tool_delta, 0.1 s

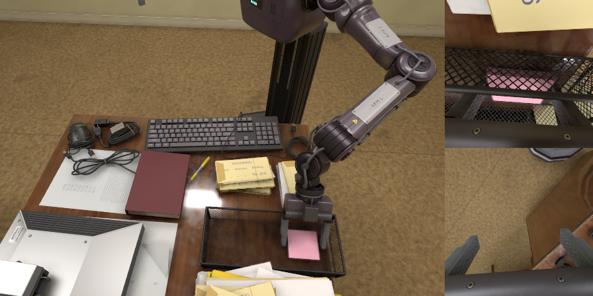R -301 480 1081, 0 100 0, 66 0 -75, 110. L 211 770 343, -4 81 -59, 100 0 -7, 88. Camera 790, 0 76 65, 100 -1 0

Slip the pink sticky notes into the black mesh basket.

R500500500500500500500 L498500495500500500500
